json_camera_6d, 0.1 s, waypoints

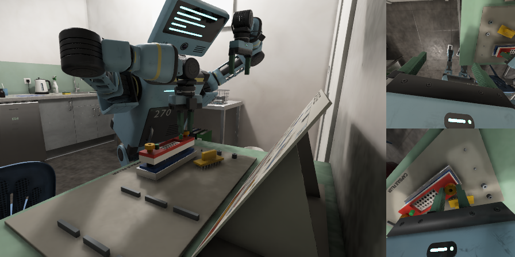R -27 2 739, -1 97 22, 80 -12 58, 27. L 204 -250 906, -2 97 23, -71 15 -69, 110. Base. Camera 282, 2 -97 -23
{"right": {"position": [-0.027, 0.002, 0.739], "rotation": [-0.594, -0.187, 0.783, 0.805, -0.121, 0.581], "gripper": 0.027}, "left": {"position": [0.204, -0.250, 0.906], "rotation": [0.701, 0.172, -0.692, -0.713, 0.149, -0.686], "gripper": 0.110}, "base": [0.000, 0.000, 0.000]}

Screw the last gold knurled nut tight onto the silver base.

{"right": {"position": [-0.027, 0.002, 0.739], "rotation": [0.095, -0.218, 0.971, 0.995, 0.036, -0.089], "gripper": 0.000}, "left": {"position": [0.205, -0.250, 0.906], "rotation": [0.701, 0.172, -0.692, -0.713, 0.148, -0.686], "gripper": 0.110}, "base": [0.000, 0.000, 0.000]}
